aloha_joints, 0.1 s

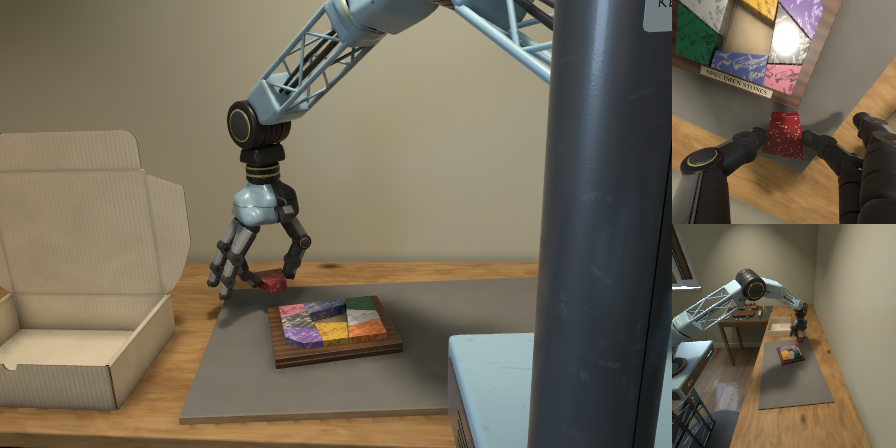R joints -22 60 22 69 -23 55 -71, 757 475 88, 0 1 -100, -48 88 1, 44, tips 0 -35 175, 30 97 175, 0 32 178, -30 100 174. Torso joints 565. Base. Camera -297 301 544, 94 4 -33, 3 -100 -5
[-0.392, 1.054, 0.381, 1.197, -0.395, 0.956, -1.247, 0.29, 0.000, -0.035, 0.175, 0.030, 0.097, 0.175, 0.000, 0.032, 0.178, -0.030, 0.100, 0.174, 0.565, 0.000, 0.000, 0.000]

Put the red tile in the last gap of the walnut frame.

[-0.410, 0.985, 0.298, 1.308, -0.305, 0.894, -0.903, 0.19, 0.000, -0.021, 0.171, 0.030, 0.095, 0.177, 0.000, 0.010, 0.171, -0.030, 0.096, 0.175, 0.565, 0.000, 0.000, 0.000]
